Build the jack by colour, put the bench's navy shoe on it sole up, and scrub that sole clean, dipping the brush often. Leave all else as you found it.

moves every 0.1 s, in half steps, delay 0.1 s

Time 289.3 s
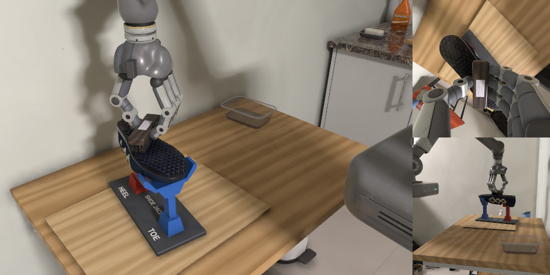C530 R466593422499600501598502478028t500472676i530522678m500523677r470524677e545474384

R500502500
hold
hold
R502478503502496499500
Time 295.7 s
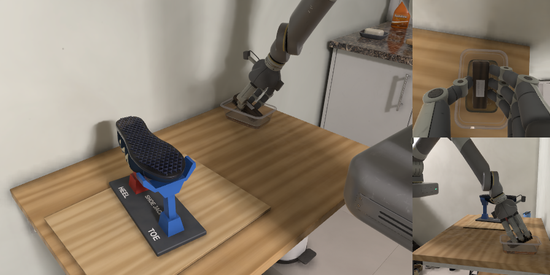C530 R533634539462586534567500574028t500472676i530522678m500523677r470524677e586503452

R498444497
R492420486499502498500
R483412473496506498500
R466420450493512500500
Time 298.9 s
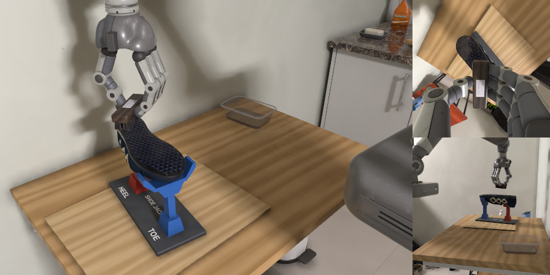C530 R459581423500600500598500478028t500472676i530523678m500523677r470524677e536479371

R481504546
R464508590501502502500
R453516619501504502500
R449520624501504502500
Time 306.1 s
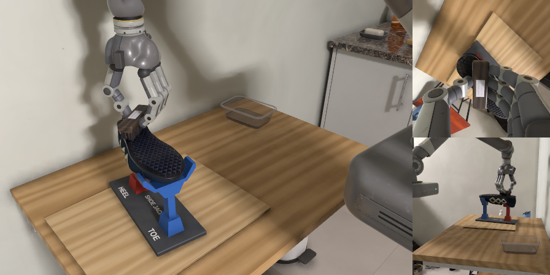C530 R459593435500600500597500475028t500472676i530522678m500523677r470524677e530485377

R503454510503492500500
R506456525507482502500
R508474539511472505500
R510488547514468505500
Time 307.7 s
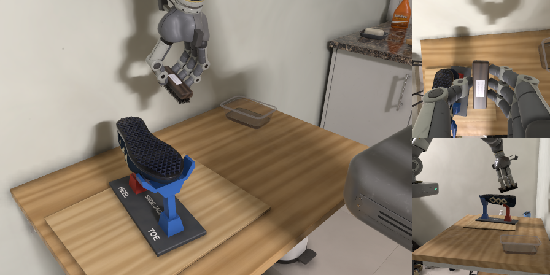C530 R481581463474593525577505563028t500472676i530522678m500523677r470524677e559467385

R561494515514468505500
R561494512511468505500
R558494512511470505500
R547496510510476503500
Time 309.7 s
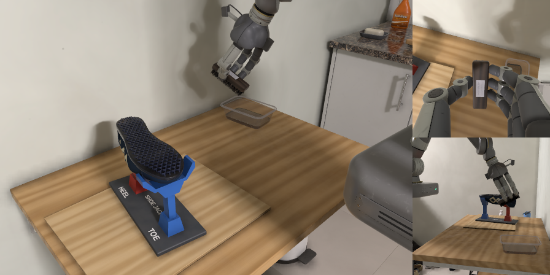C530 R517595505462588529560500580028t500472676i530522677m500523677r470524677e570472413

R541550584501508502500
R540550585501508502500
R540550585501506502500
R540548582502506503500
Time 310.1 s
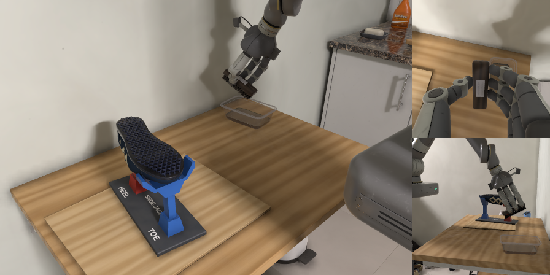C530 R526606524462587531564500577028t500472676i530522677m500523677r470524677e570482429

R538544576502506503500
R529534560503504500500
R520526545503504500500
R509514523
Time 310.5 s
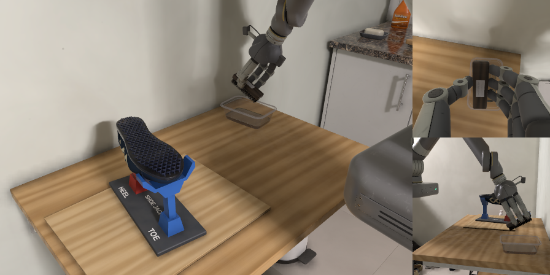C530 R532615538462587533566500575028t500472676i530522677m500523677r470524677e572492440

hold
hold
hold
R500522500
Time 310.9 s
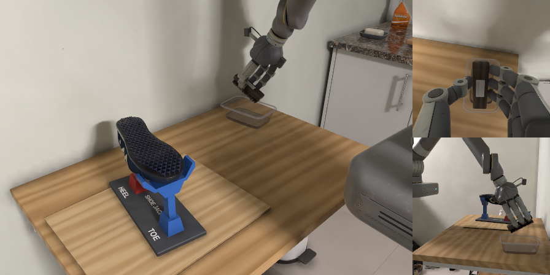C530 R533615539462586533567500575028t500472676i530522677m500523677r470524677e573492441

R500546500
R500564500
R500566500
R502558499
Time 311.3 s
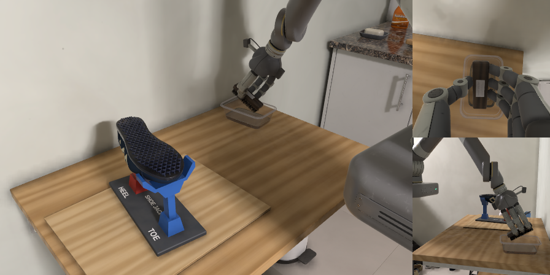C530 R533628539463587533567500575028t500472676i530522677m500523677r470524677e574499446

R502542499
R500522500
R500506500
hold
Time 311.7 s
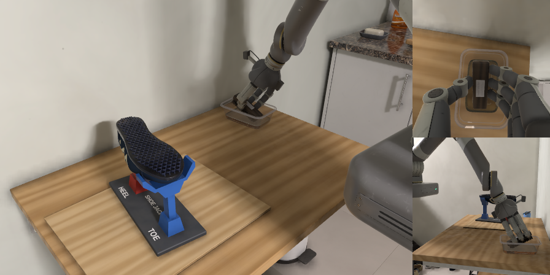C530 R533634539462586533567500575028t500472676i530522677m500523677r470524677e575502449

hold
R499474498
R498444497
R492418486497502500500
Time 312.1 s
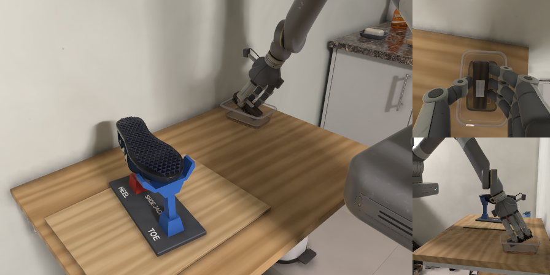C530 R533628539462586534567500575028t500472676i530522677m500523677r470524677e575499446

R483412473496506498500
R466422450494512499500
R453438428490518500500
R446450416487520499500
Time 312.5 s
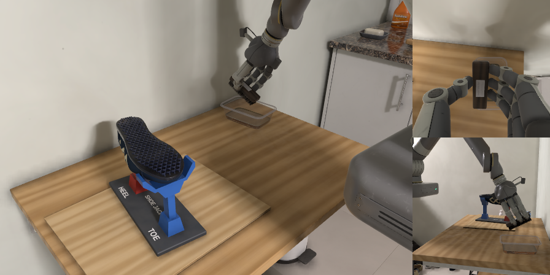C530 R526611528465588533573503568028t500472676i530522677m500523677r470524677e567486432

R444454412487520499500
R444458412489522498500
R442462411489522498500
R441466409487522499500
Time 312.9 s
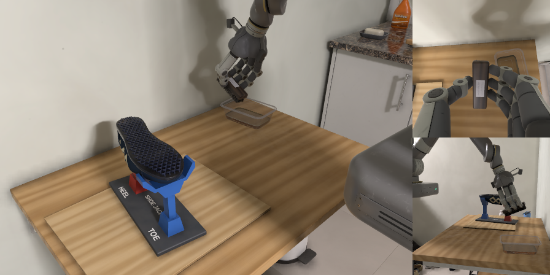C530 R514602509470590531583508555028t500472676i530522677m500523677r470524677e557478414

R441468409487522499500
R442470411487522499500
R441470409487522499500t500524491m500487496
R441470409488522497500
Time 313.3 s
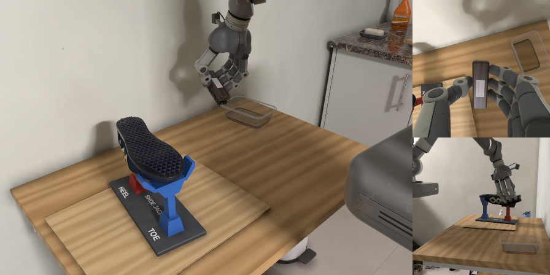C530 R502595489475593527591513540028t500472676i530522677m500523677r470524677e551473397

R440470410486522495500
R438472409486522495500
R440474408485524493500
R441476409486524491500
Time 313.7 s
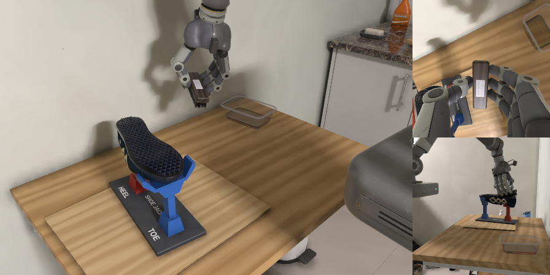C530 R489588469482596522597513522028t500472676i530522677m500523677r470524677e546473382

R440476410486524491500
R438478409484524492500
R438480409484524492500
R440482410485524493500
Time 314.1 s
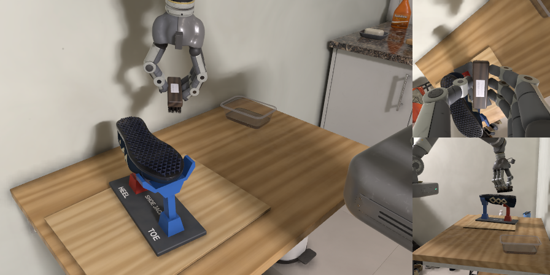C530 R476583450491599513600509503028t500472676i530522677m500523677r470524677e541476371

R438488409485524493500
R441492412486522491500
R444496417487522492500
R455498431488518494500
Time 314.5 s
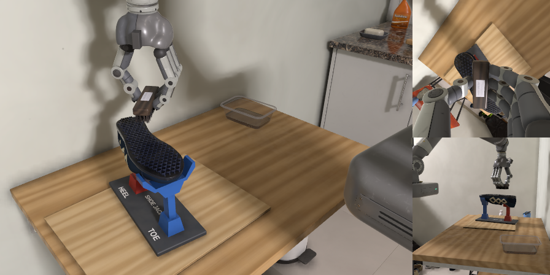C530 R463581430499600504599502484028t500472676i530522677m500523677r470524677e534481364

R469498451490512497500
R485500476494506499500
R497500492
hold
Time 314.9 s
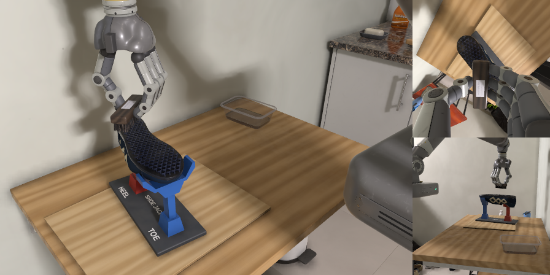C530 R459581423501600500598499478028t500472676i530522677m500523677r470524677e532483363

hold
hold
hold
R479504545500502500500
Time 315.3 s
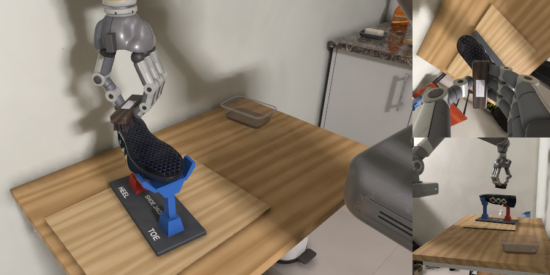C530 R459581423500600500598500478028t500472676i530522677m500523677r470524677e532483363

R457510591501504502500
R445516622501506502500
R445518624500506503500
R455536602498504501500
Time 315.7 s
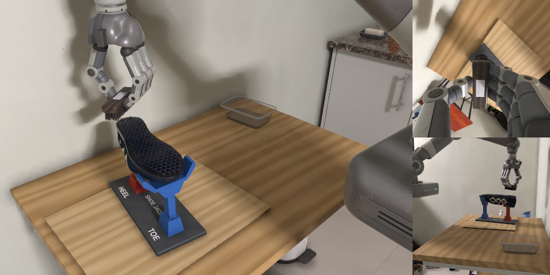C530 R448584445500600500597500475028t500472676i530522677m500523677r470524677e520497380

R467554574498504501500
R483546537
R498524507501500502500
R520506470
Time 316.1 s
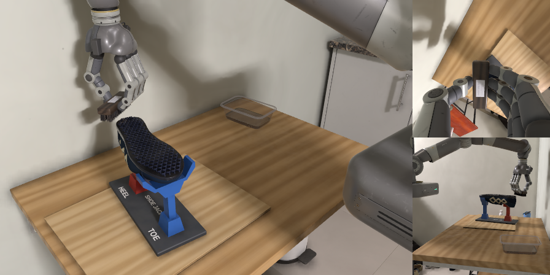C530 R444593455501600499596499473028t500472676i530522677m500523677r470524677e515507389

R539500442
R547498426
R540496433e524456438
R512496489
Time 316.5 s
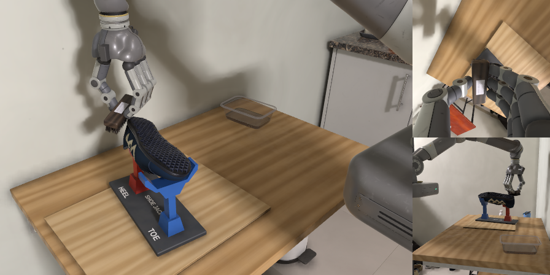C530 R450591442498600500596502473027t500471676i530520677m500521677r470517675e520496376

R481496551500500497500t500526490i500491497m500490497
R459500589i500489496m500490497
R454506583i500485495m500486495r500497499
R476512538499500498500t500513496i500483495m500488497r500496500
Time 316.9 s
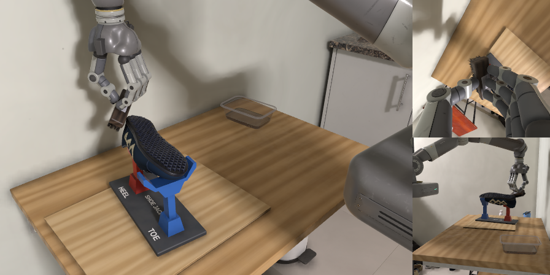C530 R444592456500600500596500473002t500489670i530517676m500514674r470514674e515507388

R504512492497500500500t500511496i500490497m500494499
R528504457t500508498i500496500m500494500r500496500
R539498442500500500500t500490507i500507505m500504503r500505504
R528498460t500492507i500505505m500501503r500503504
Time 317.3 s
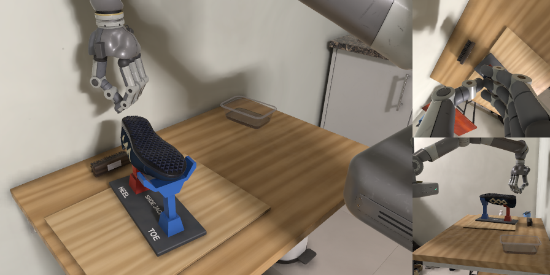C530 R448593449500600499596500473000t500493670i530508675m500513676r470511675e517502382

R509500489i500502504m500499502r500501503
R500502503t500500502i500498501m500497501r500497501
Rt500503501i500495500m500495500r500495500
Rt500504501m500495500r500495500
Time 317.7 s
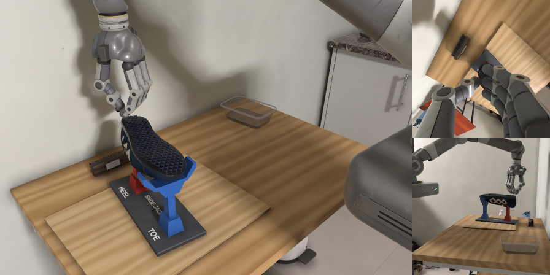C530 R449593447500600499596500473000t500488676i530509678m500511678r470511678e517500381

Rt500488500i500492496m500506499r500490495
Rt500486501i500486493r500486493
Rt500477505i500487493m500515504r500487493
Rt500477504i500487493m500515504r500487493
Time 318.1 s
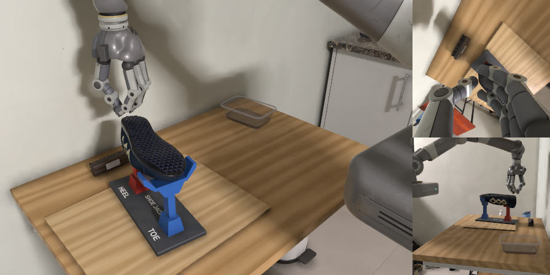C530 R449593447500600499596499473019t500475678i530497672m500518679r470498672e517501381

Rt500477503i500488492m500515504r500488492
Rt500477501i500489493m500515503r500488492
Rt500476499i500492493m500515502r500490492
Rt500476498i500495494m500515501r500493493
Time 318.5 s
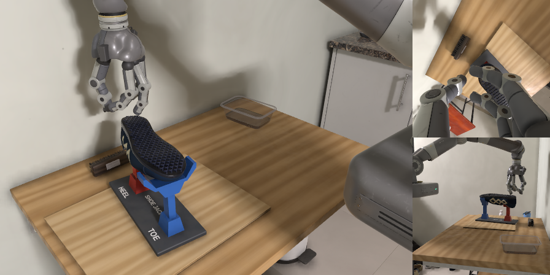C530 R449593447500600499596499473065t500448681i530483664m500537683r470484663e517501381

Rt500476497m500516501r500496495
Rt500480496i500497495m500516500r500497495
Rt500484497i500497495m500516499r500497495
Rt500488498m500516499r500498496
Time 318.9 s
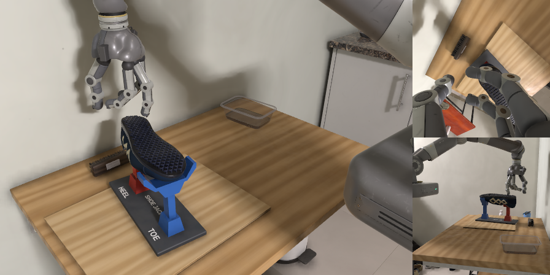C530 R449593447500600499596499473109t500424677i530479657m500556684r470479656e517501381

Rt500491499i500498496m500516498r500498496
R500494500t500492499i500498496m500514498r500498496
R498478501502496503500i500498496m500511497r500498496
R495468506505490506500t500497499i500498495m500510496r500499495
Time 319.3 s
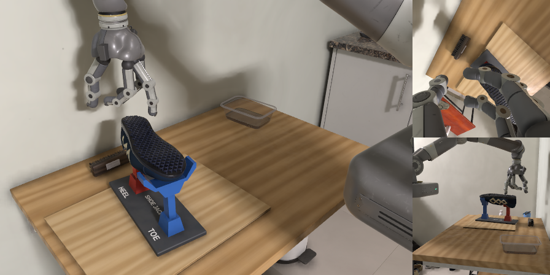C530 R449591447499600500597501474137t500414676i530477652m500574682r470477651e518499380

R491480511510480510500i500499496m500509497r500499496
R486498515514474512500i500499496m500506498r500499496
R483506515515472514500i500499496r500499496
R483504515515472517500i500499495r500499495
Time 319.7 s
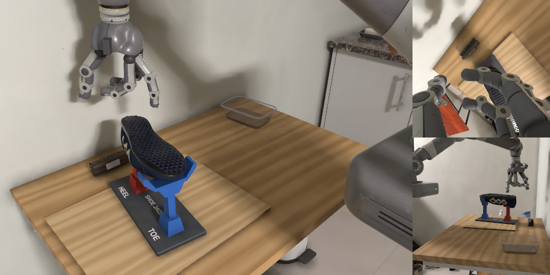C530 R446589450490599508599510493146t500413675i530475647m500582679r470475645e521495379

R485504516513470515500i500499495r500499495
R484504519514468512500i500499495r500499495
R483506520513468511500i500499495r500499495
R481506519512468506500i500499495r500499495
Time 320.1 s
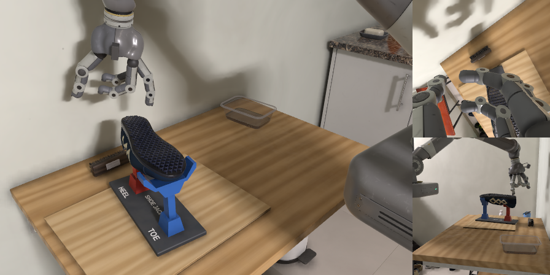C530 R441590454478597513596519518146t500413675i530474640m500582679r470474639e524492380

R481504521510468500500i500500495r500500495
R479504523506466495500i500500496r500500496
R479506523506466491500i500500496r500500496
R479506523506468488500i500500495r500500495
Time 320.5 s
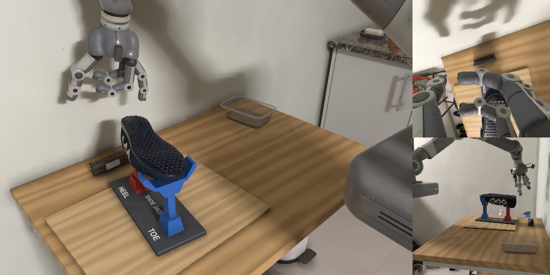C530 R437592459478597513589514543146t500413675i530474634m500582679r470474633e522495386

R477506519505470486500i500500495r500500495
R477514519504470485500i500500495r500500495
R481538519504472485500i500500495r500500495
R486562515503478488500i500500495r500500495
